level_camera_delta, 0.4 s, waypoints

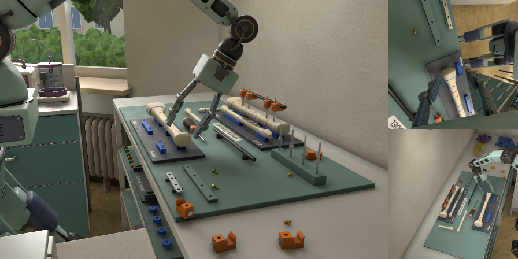R -25 259 888, -51 86 -2, -82 -50 -27, 72. Base. Camera 357, 0 29 96, 100 0 0

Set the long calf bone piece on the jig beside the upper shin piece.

R503461541500500495468 B500500500
